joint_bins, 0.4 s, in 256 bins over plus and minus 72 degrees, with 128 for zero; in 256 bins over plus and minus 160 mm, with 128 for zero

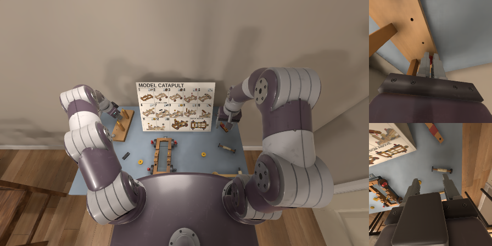R joints 2 4 49 92 0 36 4, 403 -200 172, -1 0 -100, -11 -99 0, 60. L joints 29 65 13 60 18 38 -78, 547 414 41, 17 -12 -98, 57 82 0, 11. Torso joints 748. Base. Head 0 57. Camera 13 1 810, 54 0 -84, 0 -100 0

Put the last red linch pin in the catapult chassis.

128 128 128 128 128 128 128 162 128 125 128 130 128 129 129 0 128 128 128 128 128 128
